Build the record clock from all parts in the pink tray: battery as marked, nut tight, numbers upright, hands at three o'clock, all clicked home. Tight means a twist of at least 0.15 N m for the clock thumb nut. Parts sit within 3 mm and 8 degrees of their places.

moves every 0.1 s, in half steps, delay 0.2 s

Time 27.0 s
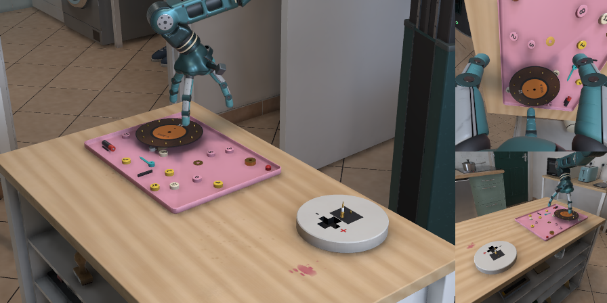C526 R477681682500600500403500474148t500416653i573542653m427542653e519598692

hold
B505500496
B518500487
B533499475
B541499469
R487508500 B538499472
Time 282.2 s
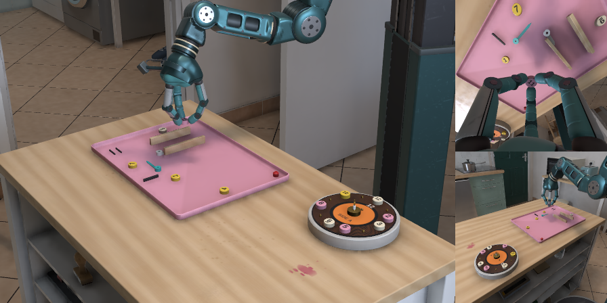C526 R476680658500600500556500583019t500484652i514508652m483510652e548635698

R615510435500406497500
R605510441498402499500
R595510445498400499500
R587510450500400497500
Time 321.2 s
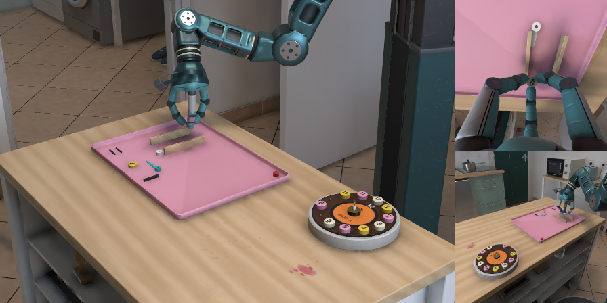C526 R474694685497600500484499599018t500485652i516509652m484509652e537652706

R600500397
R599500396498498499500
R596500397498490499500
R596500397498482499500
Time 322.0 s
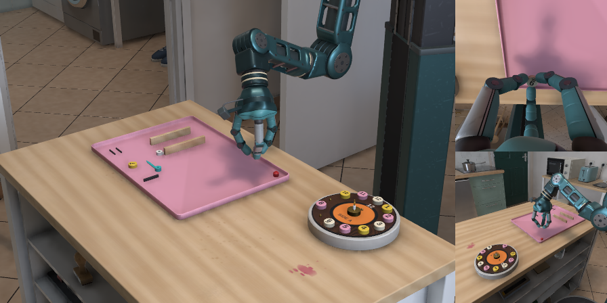C526 R517694640500600501483499599018t500485652i516509652m484509652e561658698

R597500395498468499500i495499498m505498498
R595500394498466499500i495499498m505498498
R589504402498468499500i495499498m505498498
R574518420498474499500i495499498m505498498
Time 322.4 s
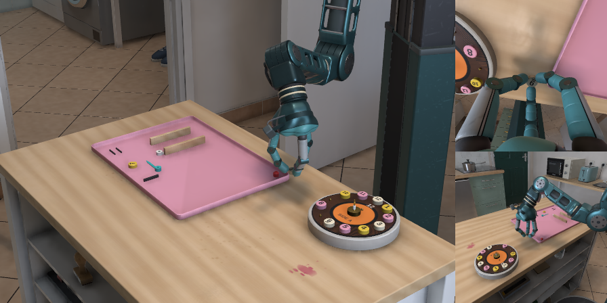C526 R535694621500600500465499593018t500485652i516509652m484509652e561657692

R550528445498482499500i495499498m505498498
R523522472i495499498m505498498
R504508491498496499500i495499498m505498498
Ri495499498m505498498
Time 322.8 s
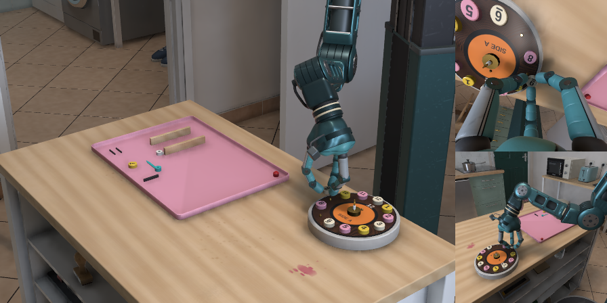C526 R552698604500600501447499585018t500485652i516509652m484509652e562654680

Ri495499498m505498498
Ri494499498m505498498
Ri494499498m505498498
R500502500500498500500i494499498m505498498
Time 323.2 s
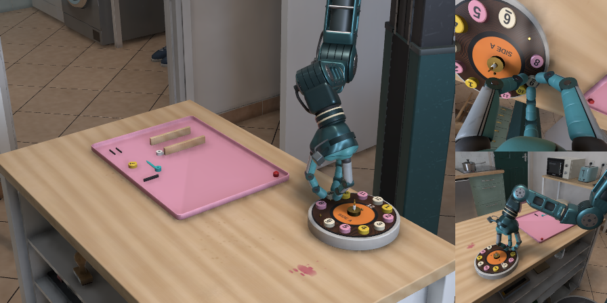C526 R551698604500600500447500585018t500485652i516509652m484509652e562654680

R499504502500496500500i495499498m505498498
R497508500500494500500i495499498m505498498
R497512500i494499498m505498498
R500510500i494499498m505498498
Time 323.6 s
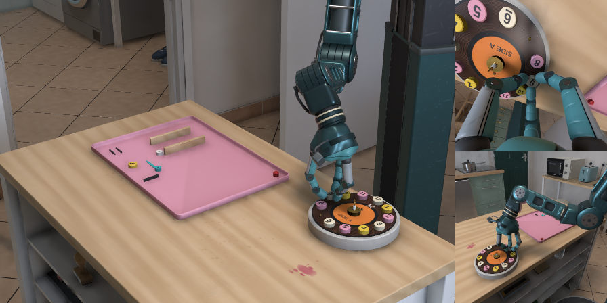C526 R551699604500600500445500584018t500485652i516509652m484509652e562654680

Ri494499498m505498498
Rt500502499i495499498m504499499
Ri495499498m504499499
Ri495499498m504499499
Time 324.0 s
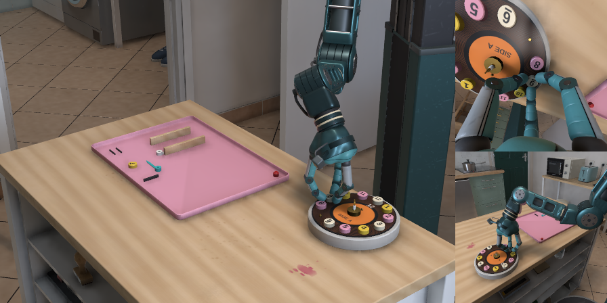C526 R551700604500600500444500583019t500484652i516509652m484509652e562654680

Rt500501500i498500499m502499499
R500500500t500499500i501500500m500500499
R500498500m499501500
Rt500498500i501501500m498501500
R500490500t500498500i502501500m498501500
R500478500t500496500i504502500m496502500
R493460502500502500500t500489500i508505500m492505500
R481444509500506500500
R449450525500512500500t500493500m496502500
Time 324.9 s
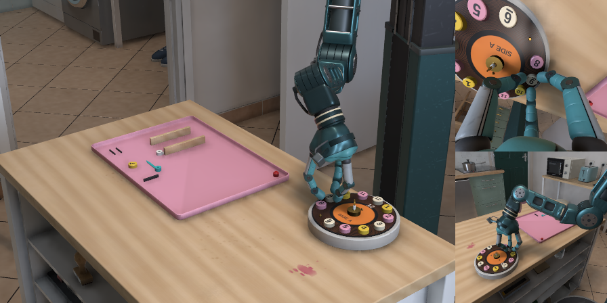C526 R551697604500600500444500583027t500480652i519511652m480511652e562654680

R411472544500520500500
R386492557500520500500
R378498562502512501500
R379500560502500501500
